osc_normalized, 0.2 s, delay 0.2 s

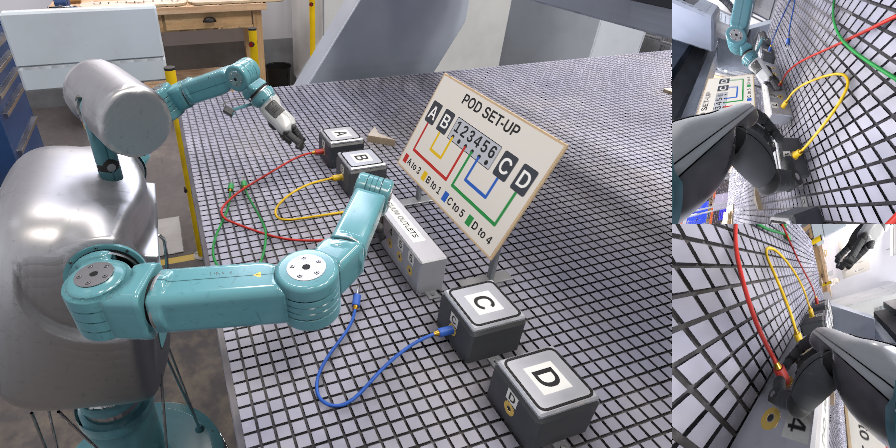R 649 -12 30, 44 3 -90, -6 100 0, 5, tips 19 32 107, 18 60 110, 7 45 63. L 536 293 128, 45 17 -88, -34 94 0, 14, tips 17 -27 106, 17 -68 108, 7 -43 74. Base. Camera 259 -858 677, 27 79 -56, 95 -31 1

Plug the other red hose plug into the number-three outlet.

[-0.013, -0.002, 0.044, 0.000, 0.000, 0.000, 0.69, -0.007, -0.043, 0.006, -0.005, 0.045, -0.003, 0.000, -0.006, 0.024, 0.000, 0.000, 0.000, 0.000, 0.000, 0.000, 0.71, 0.000, 0.000, 0.000, 0.000, 0.000, 0.000, 0.000, 0.000, 0.000, 0.000, 0.000, 0.000]
